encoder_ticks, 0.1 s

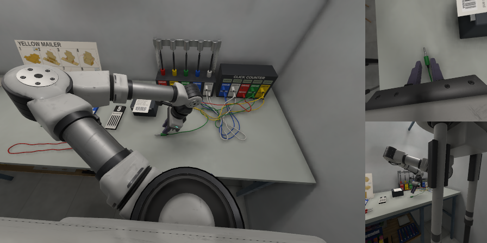R joints -62 110 105 133 93 95 15, 579 105 59, -6 48 -87, 99 12 0, 24. Torso joints 603. Base. Head 4 54. Camera 243 5 584, 59 4 -81, 6 -100 0
1340,3295,3237,3558,3101,3124,2219,24,603,0,0,2048,2089,2663

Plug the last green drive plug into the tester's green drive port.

1343,3281,3265,3555,3128,3113,2214,24,603,0,0,2048,2087,2662
